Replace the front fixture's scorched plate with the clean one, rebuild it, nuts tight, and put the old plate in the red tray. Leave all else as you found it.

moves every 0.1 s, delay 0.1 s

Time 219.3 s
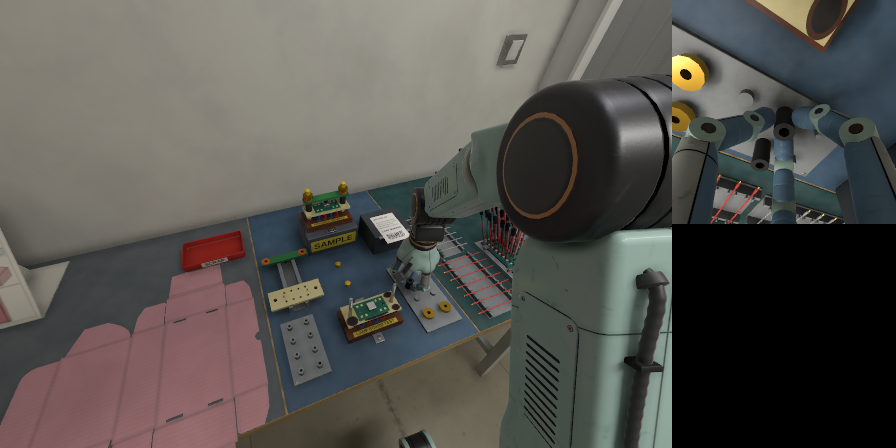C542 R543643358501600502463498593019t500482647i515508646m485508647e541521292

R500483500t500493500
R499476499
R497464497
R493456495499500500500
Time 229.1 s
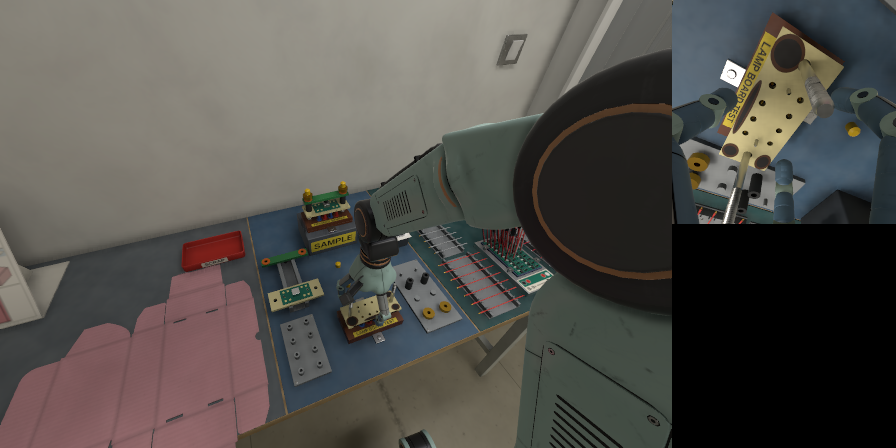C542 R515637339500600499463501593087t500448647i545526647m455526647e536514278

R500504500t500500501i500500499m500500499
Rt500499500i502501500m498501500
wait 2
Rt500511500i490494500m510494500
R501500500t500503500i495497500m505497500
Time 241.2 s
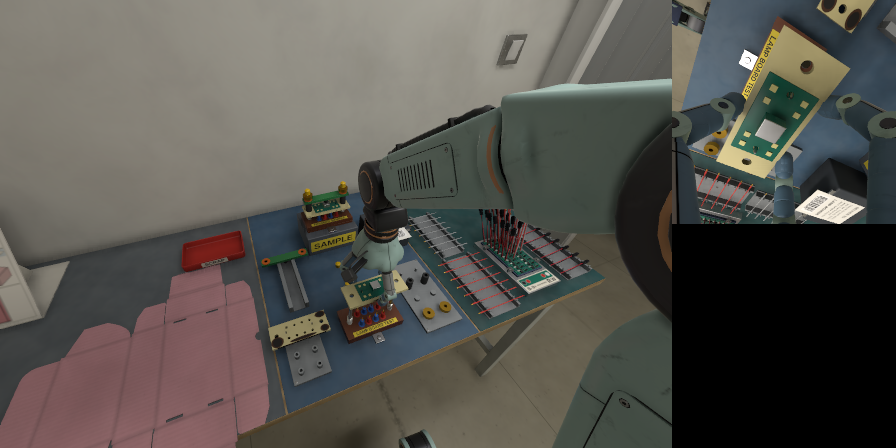C542 R515618338500600500463500593065t500456647i534520646m466520646e540510267

R500502502
R500503501
R500503500
R500504500
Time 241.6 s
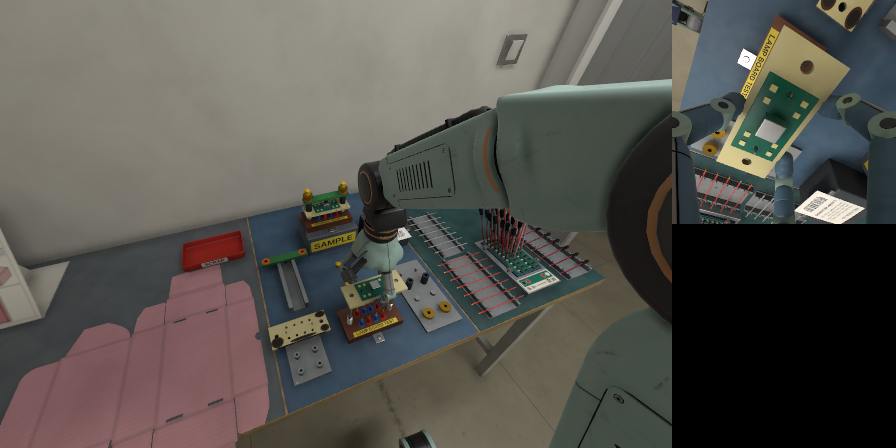C542 R515619339500600500463500593065t500456647i534520646m466520646e539511268

R500505500
R500505500
R500504500
hold
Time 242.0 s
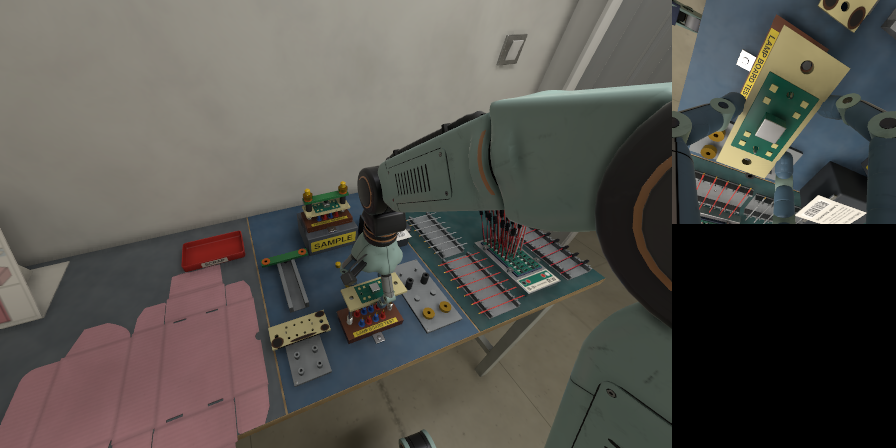C542 R515621339500600500463500593065t500456647i534520646m466520646e539511269

hold
hold
R500504500
R500509500
R500513500
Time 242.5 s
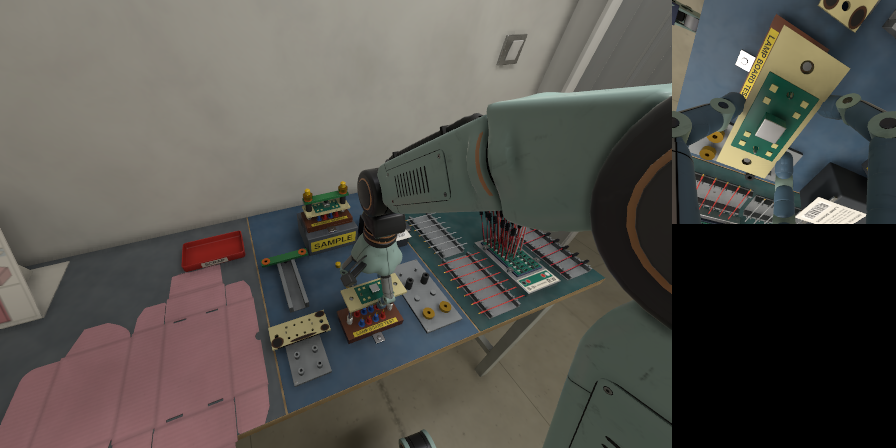C542 R515622339500600500463500593065t500456647i534520646m466520646e539511270

R500512500
R500509500
R500506500
R500503500
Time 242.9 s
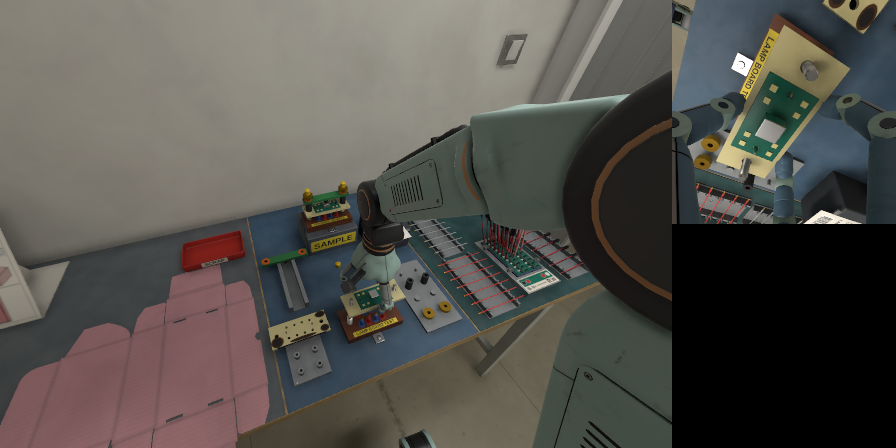C542 R515627339500600500463500593065t500456647i534520646m466520646e538512273

hold
hold
hold
R500507500
R500515500
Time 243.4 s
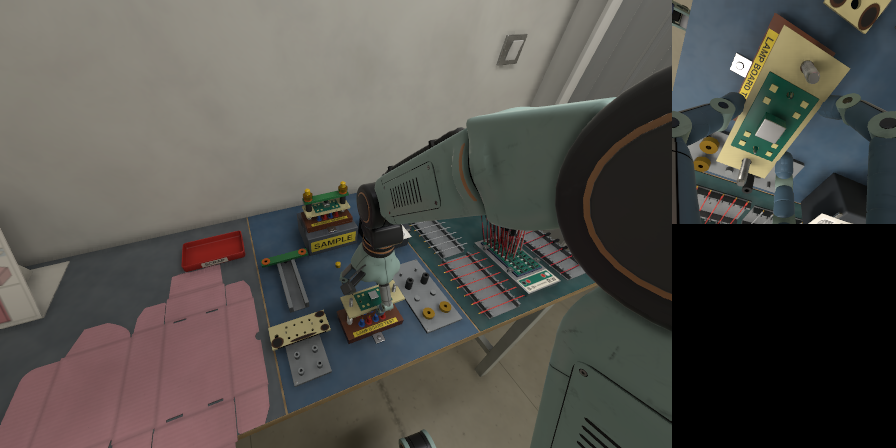C542 R515628339500600500463500593065t500456647i534520646m466520646e538512273

R500519500
R500519500
R500515500
R500511500
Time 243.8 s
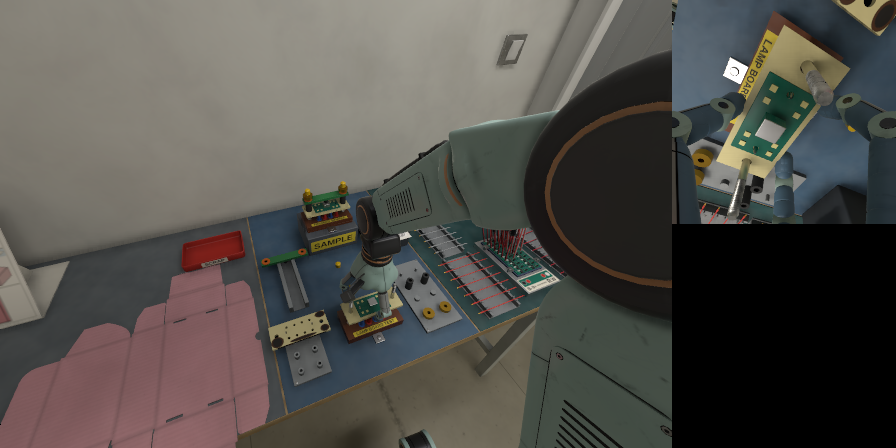C542 R515635339500600500463500593065t500456647i534520646m466520646e536514278

R500506500
hold
hold
Rt500508498i499495499m501495499
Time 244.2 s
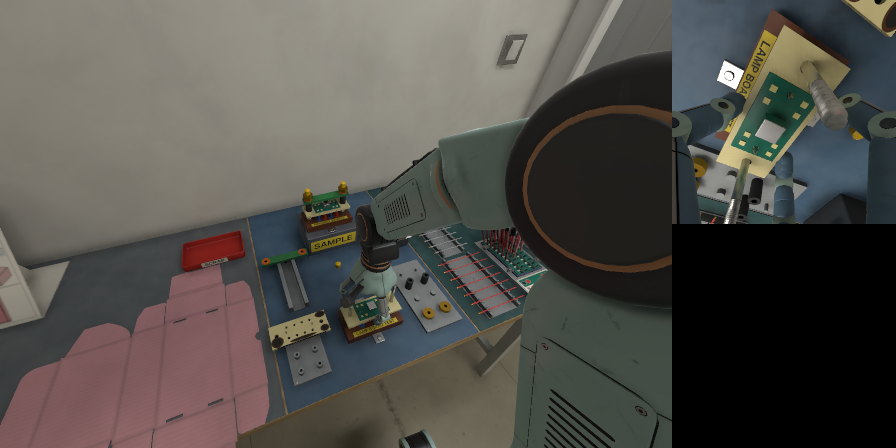C542 R515638339500600500463500593065t500456647i534520646m466520646e536515280

Rt500503500i499498500m500498500
Rt500499500i501501500m499501500
Rt500497500i503502500m497502500
Rt500495500i505502500m495503500
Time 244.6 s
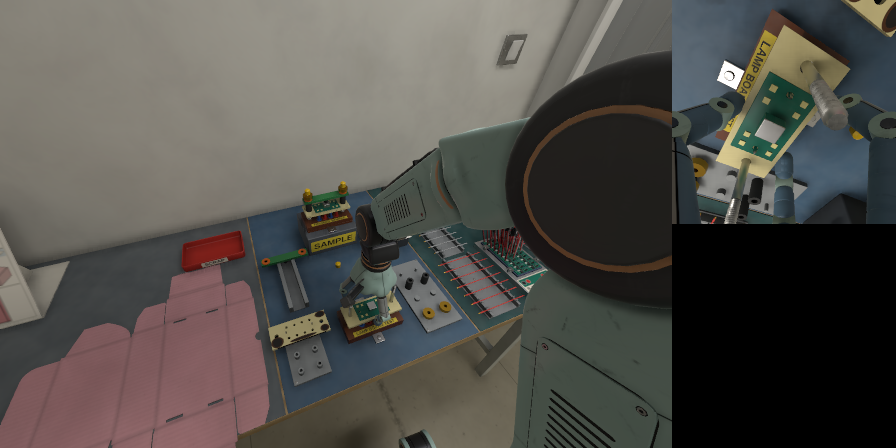C542 R515638339500600500463500593068t500455647i534521646m465521646e536515280

R500498500t500491500i512506500m489506500
R500490500t500494500i509505500m491504500
R500479500t500498500i506503500m494503500
R500466500
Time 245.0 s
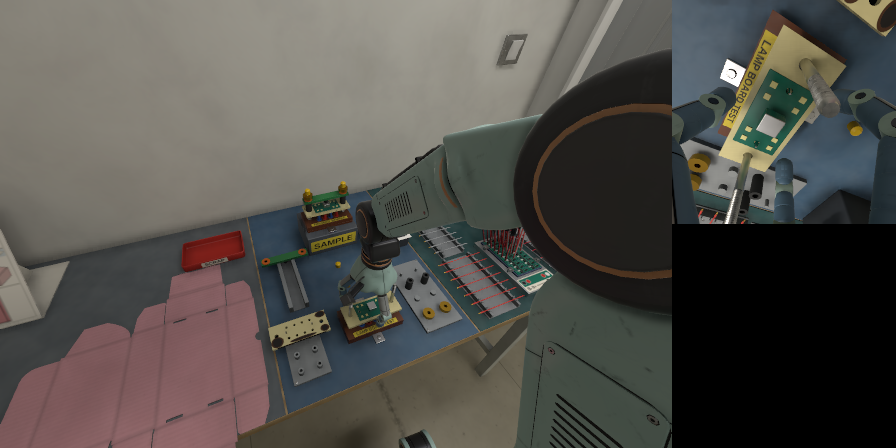C542 R515635339500600500463500593087t500447647i544525647m456525646e536514278

R500458500
R500460499
R501467501
R509479506
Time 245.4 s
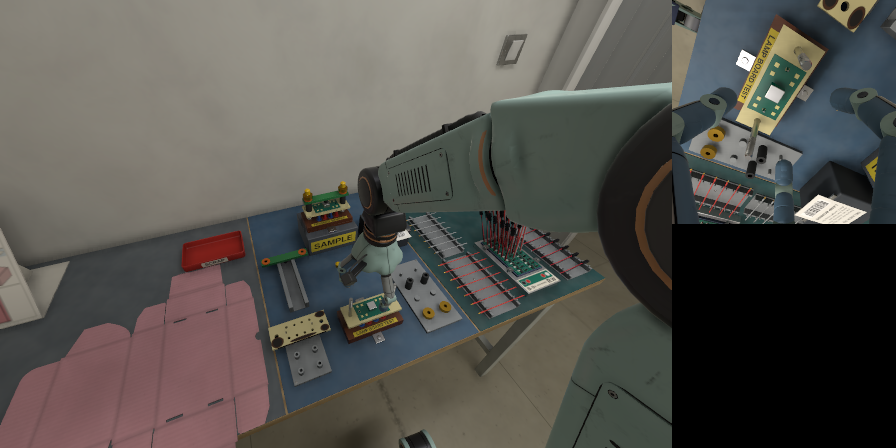C542 R515619339500600500463500593087t500448647i544525647m455526646e539511269

R517488512
R519495513
R517499511
R511500507
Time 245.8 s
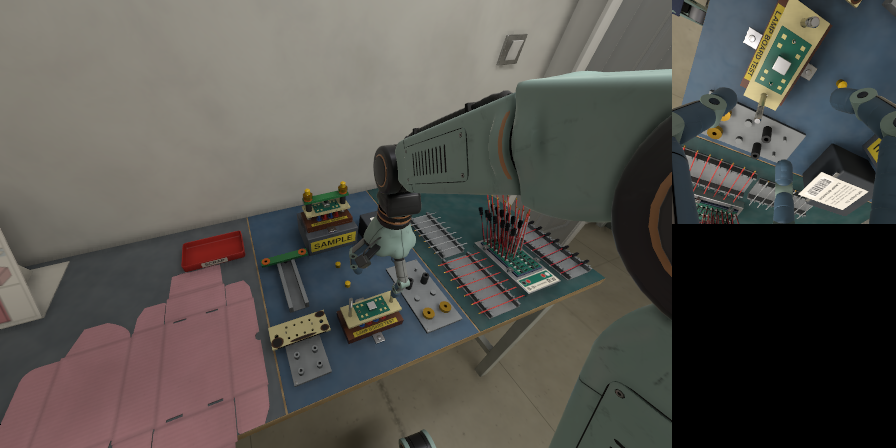C542 R522614343500600500463500593087t500448647i544525647m455526646e540511268

hold
hold
hold
hold
R507500505t500505499i495497500m505497500
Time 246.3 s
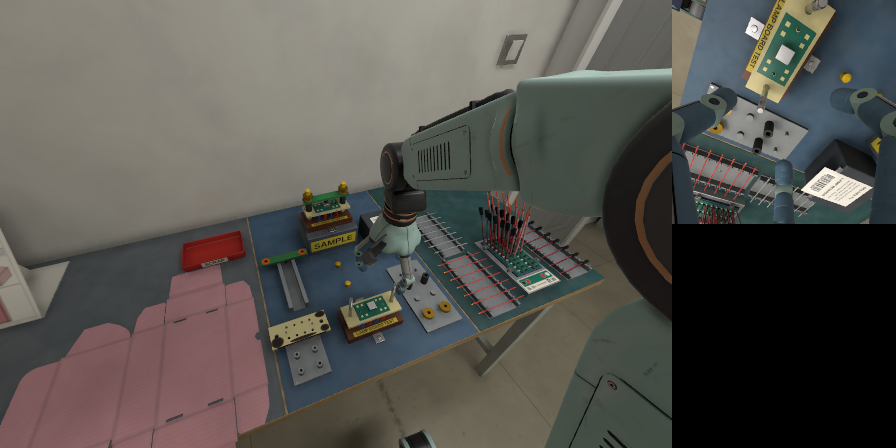C542 R524614344500600500463500593087t500448647i544525647m455526646e540511269

R515501510t500512499i489494500m511494500
R520503513t500512500
R521505514t500512500i490494500m510494500
R521508514t500511500i490494500m510494500
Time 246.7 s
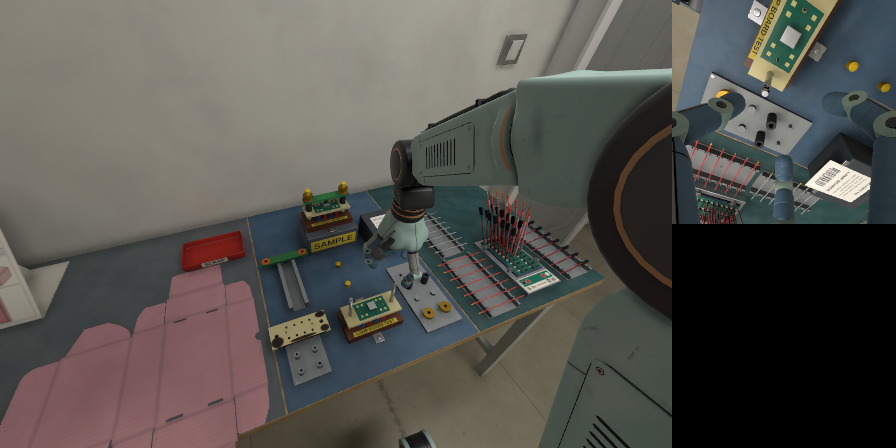C542 R529615348500600500463500593069t500458646i537521647m463521646e540512272

R520511514t500512500i490494500m510494500
R518515513t500502500i497499500m502499500
R516518511t500505499i493496498m507496498
R514521509t500501500i499499500m501499500
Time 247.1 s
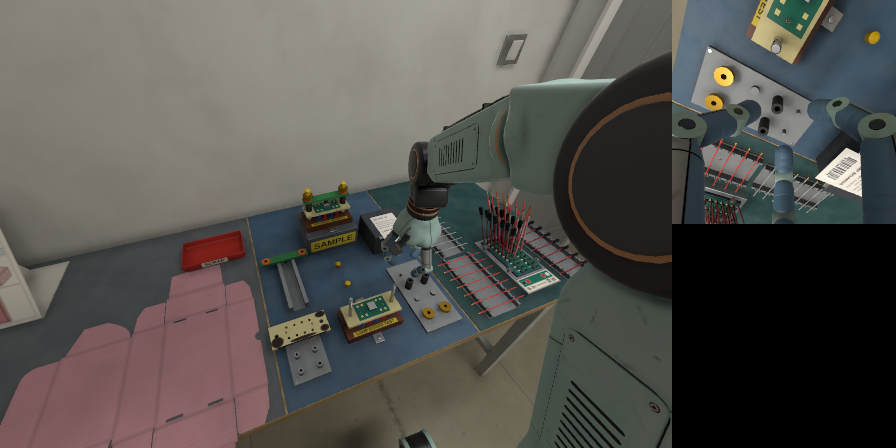C542 R538620354499600500463500593045t500470647i527515647m473516646e541514278

R511523507t500506499i494497499m506497499
R508526505t500502501i499500501m501499501
R505526504t500502499i497498499m503499499
R503523502t500499501i501500501m499501501
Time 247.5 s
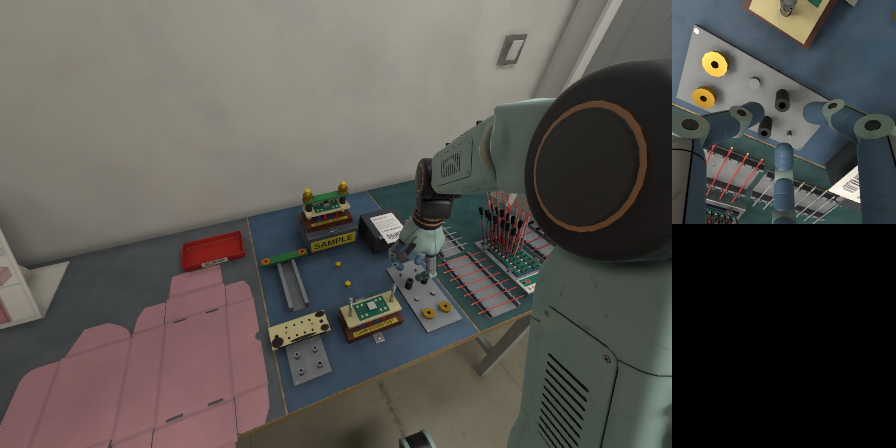C542 R542630357500600499463500593038t500473646i523513646m477514646e542517286

R501518501m500500501
R500511500m499500501
R500504500
hold
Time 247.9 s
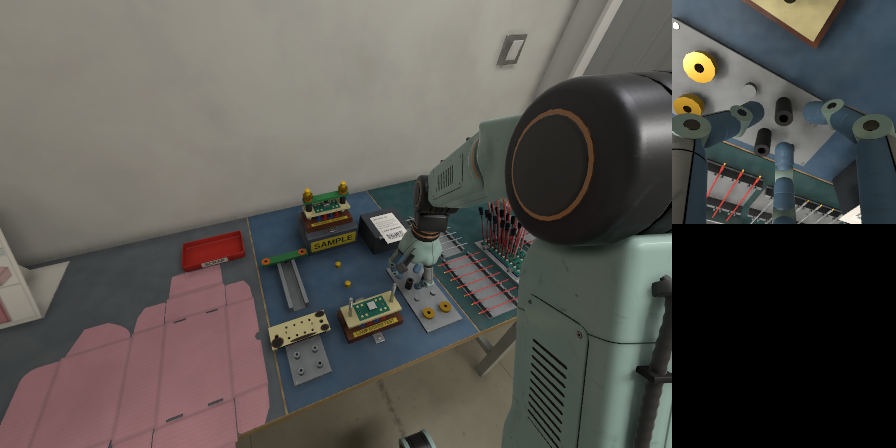C542 R543638358500600500463500593039t500472647i524513647m476514647e542520291

hold
R500505500t500506500i495497500m505497500
R500510500
R500511501t500506500i495497500
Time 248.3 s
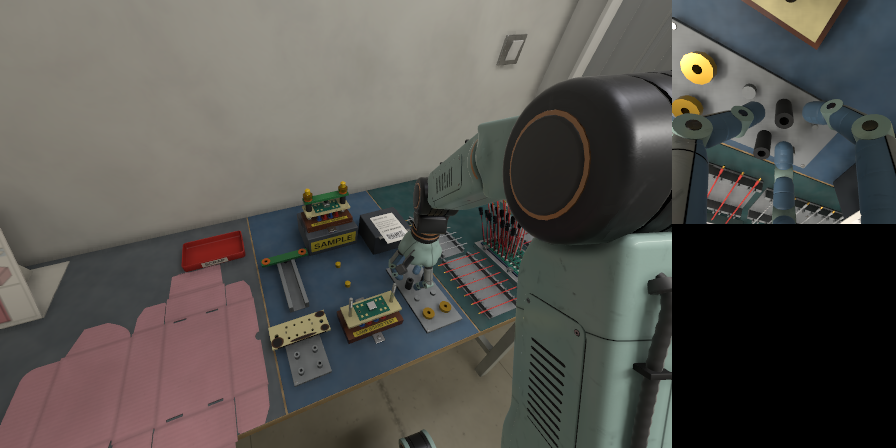C542 R543639358500600500463500593035t500475647i522513647m478513647e542520291

R500510501t500506500i495497500m505497500
R500508500t500506500i495497500m505497500
R500505500t500506500i495497500m505497500
Rt500506500i495497500m505497500
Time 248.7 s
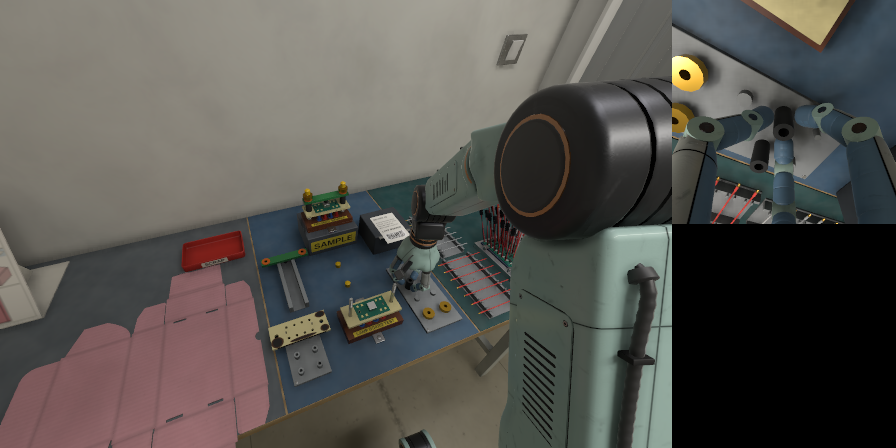C542 R543643358500600500463500593021t500482647i516509647m483509647e542521294

Rt500506500i495497500m505497500
Rt500504500i495497500m505497500
Rt500503498i497498498m503498498
Rt500506497i493496496m507496496
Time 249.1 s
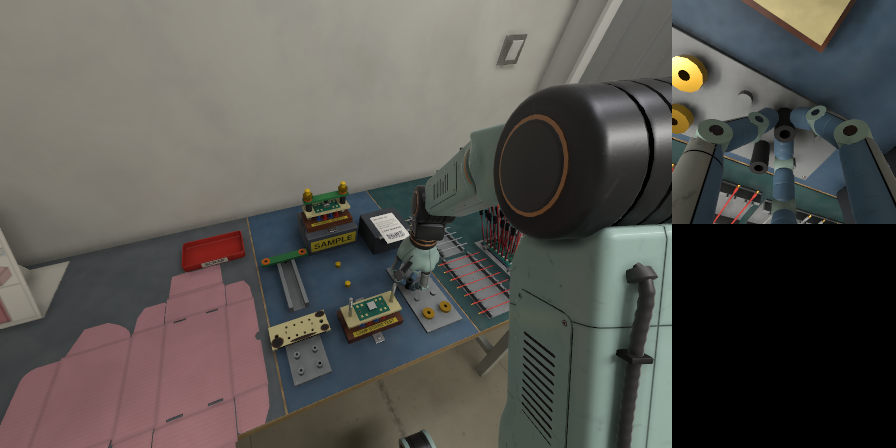C542 R543643358500600500463500593014t500486648i513507648m486508648e542521294

R500497500
R500493500
R500487500
R500482500t500504498i495497497m505497497
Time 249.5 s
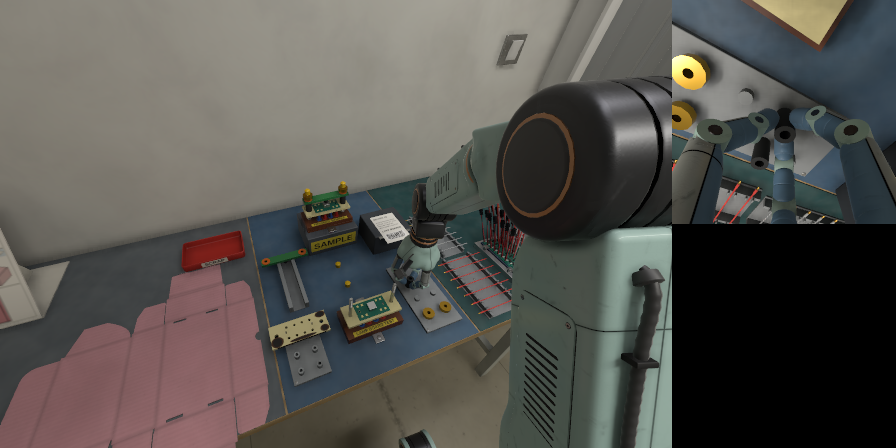C542 R543641358500600500463500593013t500486647i513507647m487508647e542521293

R499472499i495498497
R497463498
R494458495
R490457493
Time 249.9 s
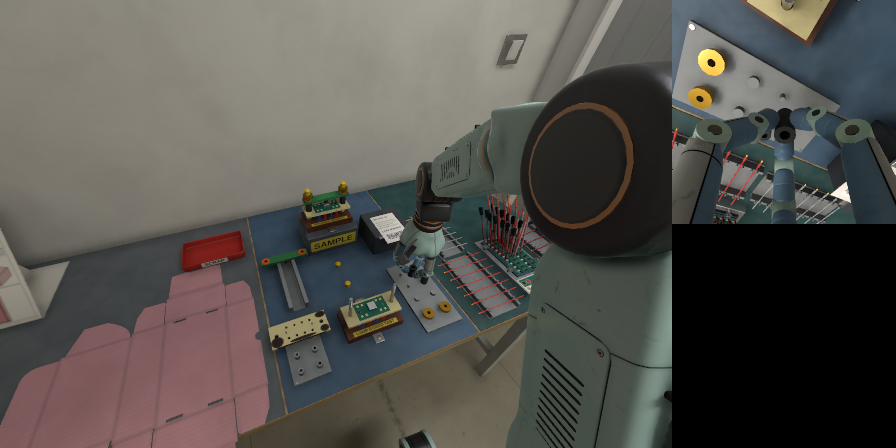C542 R542628357500600500464500593013t500486647i513507647m487508647e542517286

R484461489i495497498m506496497
R479467486t500505498i494497497
R473475482i494496497
R468481479
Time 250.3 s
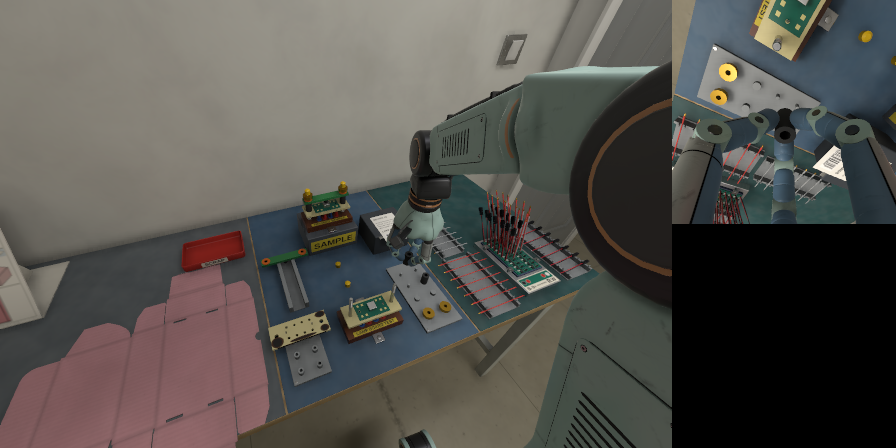C542 R535612352500600500463500593013t500486647i513507647m487508647e541512275

R465489477
R464496476
R463499476
R463501475
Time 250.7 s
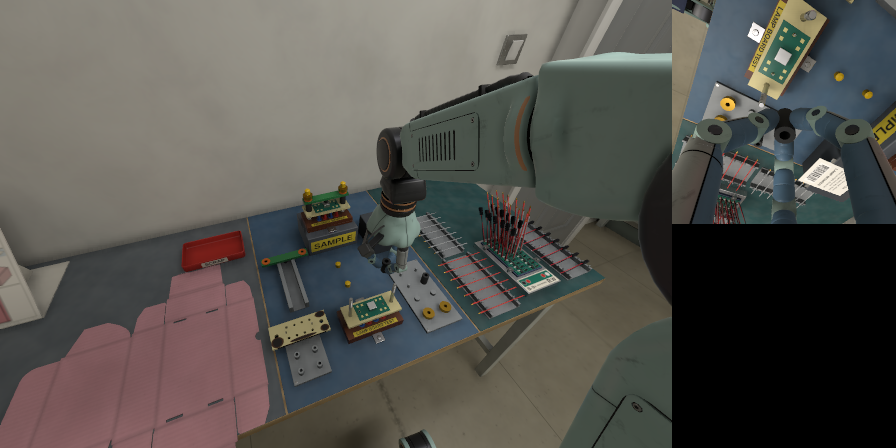C542 R520608342500600500464500593013t500486647i513507647m487508647e541510266

R465504476
R468508478
R478511486
R489513493
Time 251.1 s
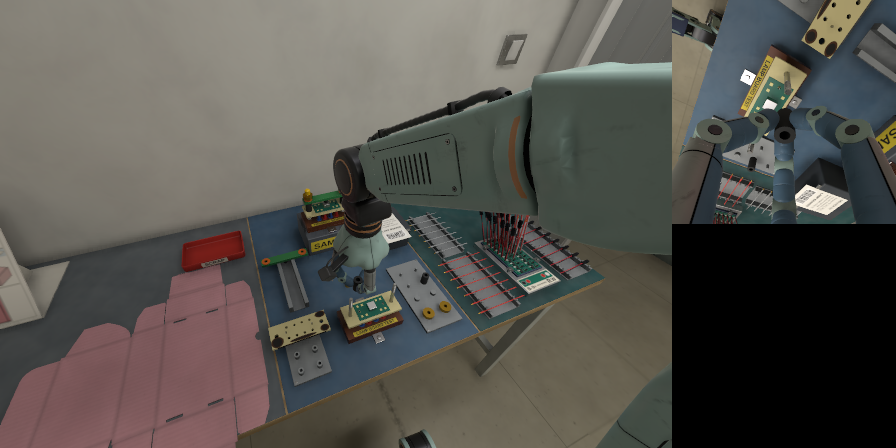C542 R506610332501600500463500593013t500486647i513507647m487508647e542509262

R496509498t500504498i495498498
Rm505496498
hold
R500500500
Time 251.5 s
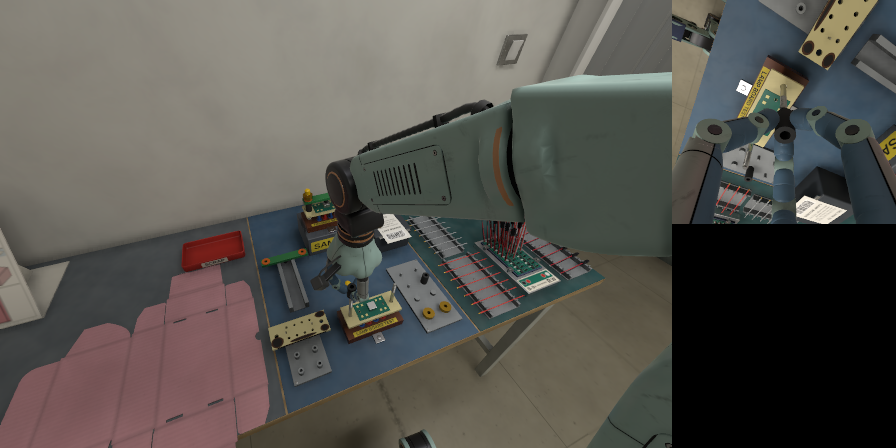C542 R504613331500600500463500593013t500486647i513507647m486508647e541509263

hold
R500501499500500499500
R500503498
R500504498500500499500
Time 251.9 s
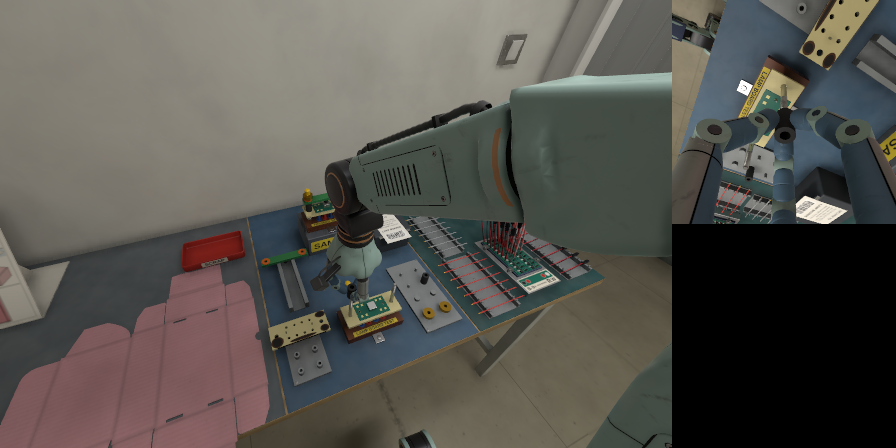C542 R504613331501600500463500593013t500486647i512508647m486508647e541509263

R500504499
R500504500
R500505501
R500505501
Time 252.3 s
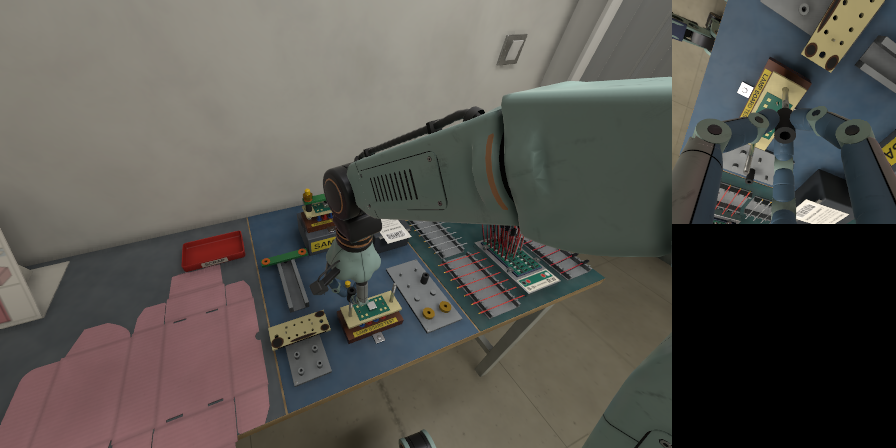C542 R504615330501600500463500593013t500486647i512508647m486508647e540510264

R500504500
hold
R501501500
Ri496497498m506497497
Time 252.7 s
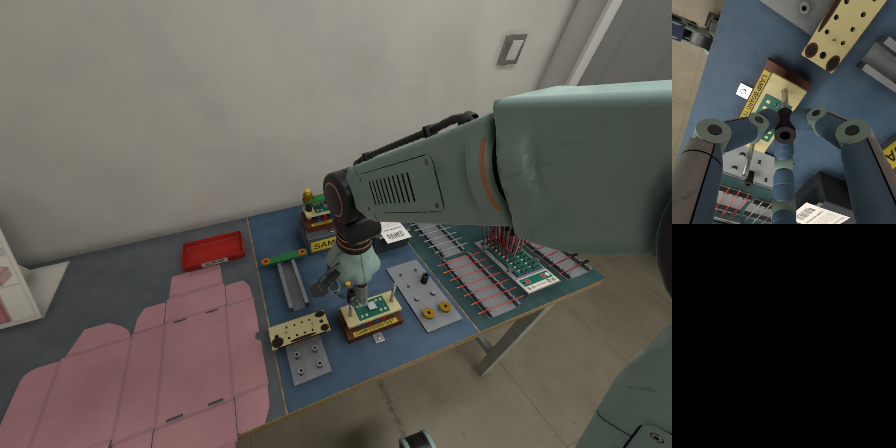C542 R504617330501600500463500593013t500486647i512508647m486508647e540510265

R500500500
R500501500
R500505500501500499500
R499509499502500499500
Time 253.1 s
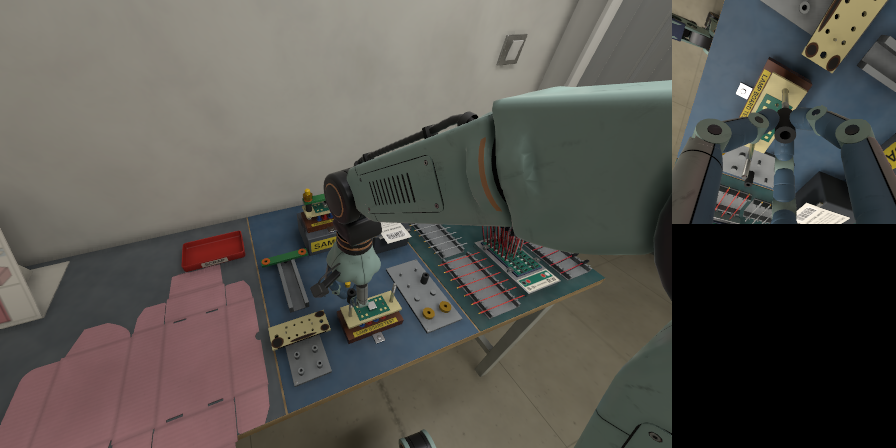C542 R504617330502600500463500593013t500486647i513507647m487508647e540510265

R499511499
R500512500
R500510500
R500507500
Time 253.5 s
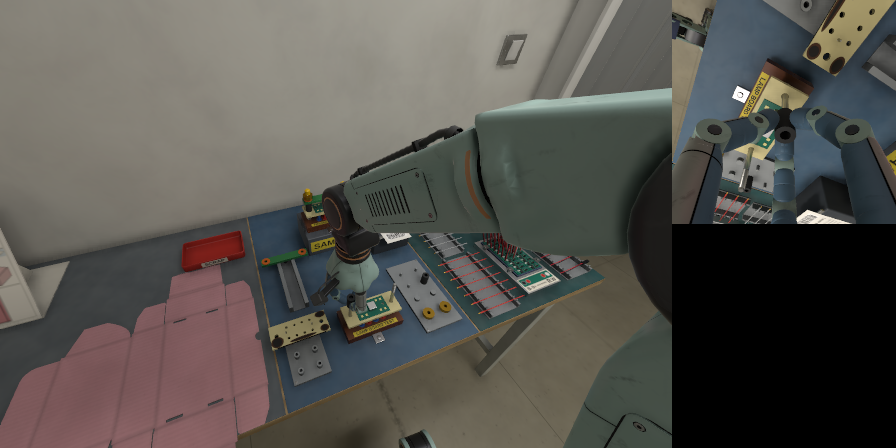C542 R504622330502600502463499593013t500486647i513507647m487508647e539510266

R500503500
R500501500
hold
hold
R500506500
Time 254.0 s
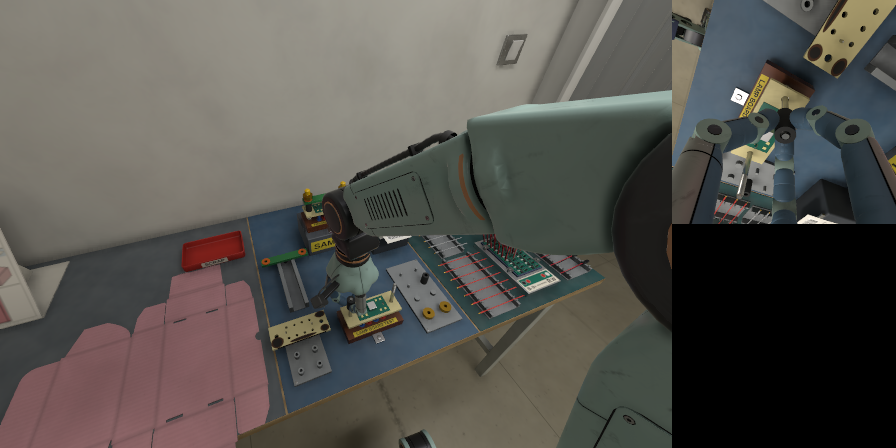C542 R504623330502600502463499593013t500486647i513507647m487508647e539511267

R500513500
R500517500
R500517500
R500514500
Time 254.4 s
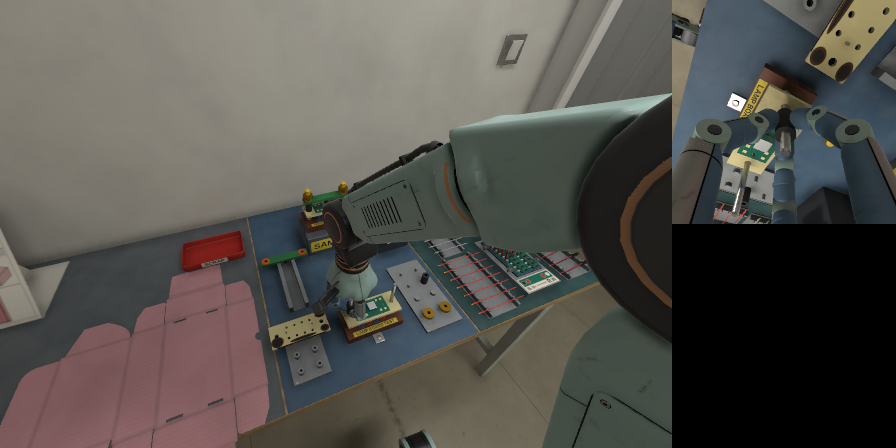C542 R504629330502600502463499593013t500487647i513507647m487508647e537511270

R500510500i495498498m506495497
R500505500
hold
hold
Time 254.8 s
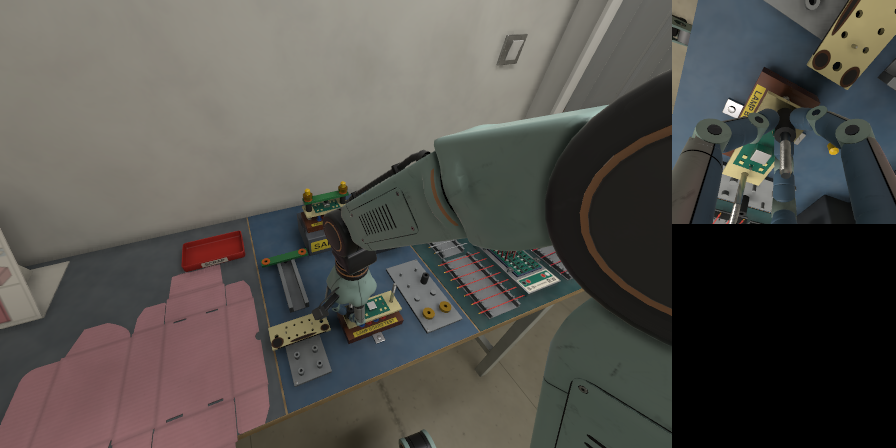C542 R504632330502600502463499593013t500486647i513507647m487508647e536512273

R500499500t500503499i496499499m504497498
Rt500501499i499499499m502499499
Rt500499500i501500500m499501500
R500499500t500497500i503501500m497502500
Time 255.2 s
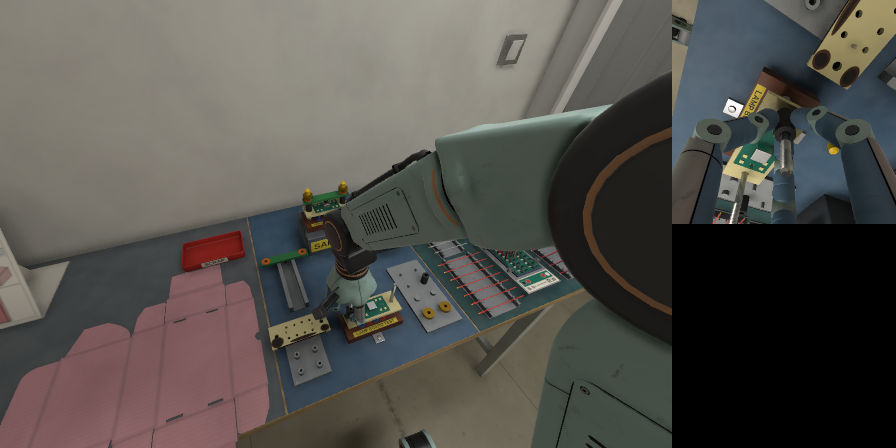C542 R504632330502600502463499593014t500486647i513508647m486508647e536512272

R500493500t500495500i504503500m496502500
R500485500t500486500i511507500m489506500
R500476500t500489500i509505500m492505500
R500469500
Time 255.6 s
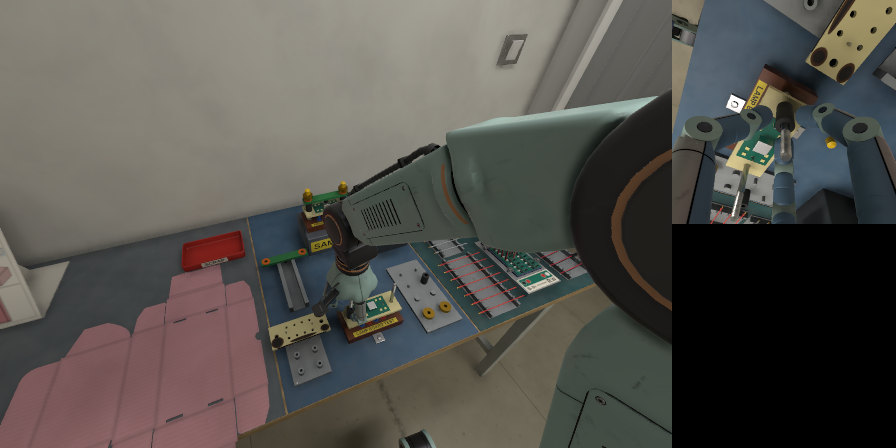C542 R504628330502600502463499593030t500477647i519511647m480512647e537512270

R500468499
R501472500
R508479505
R517486511
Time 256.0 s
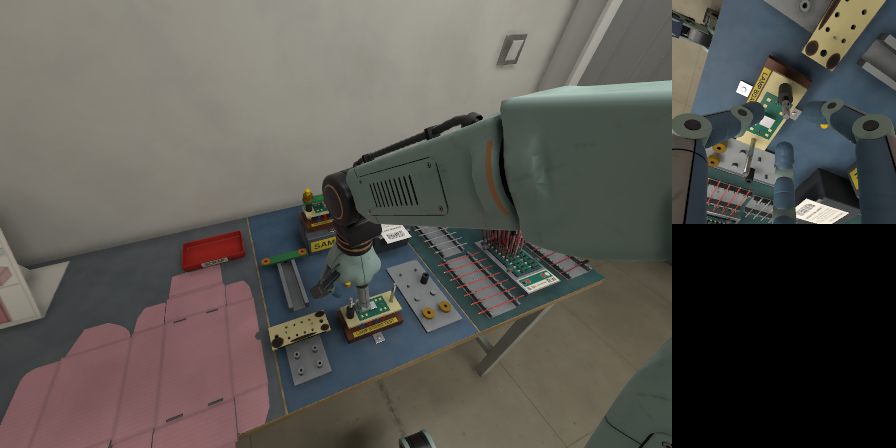C542 R504615331502600502463499593039t500473647i524514647m476514647e541510264

R530493519
R539498525
R544501527
R545501527500500500500
